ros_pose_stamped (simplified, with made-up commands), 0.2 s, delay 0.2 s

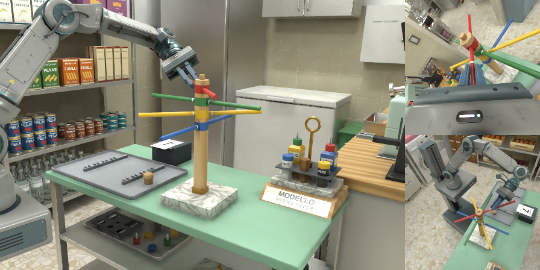R 620 -148 353, -16 -84 -52, -71 47 -52, 11. Base. Camera -143 -929 482, 69 67 -26, 70 -71 2
pose: {position: {x: 0.6201, y: -0.1483, z: 0.3534}, orientation: {x: 0.305, y: -0.817, z: 0.417, w: 0.256}}
gripper: {position: 0.0110}
base: {forward: 0.0000, left: 0.0000, turn_left: 0.000}

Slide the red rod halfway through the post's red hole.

pose: {position: {x: 0.6001, y: -0.1775, z: 0.3550}, orientation: {x: 0.332, y: -0.817, z: 0.378, w: 0.284}}
gripper: {position: 0.0082}
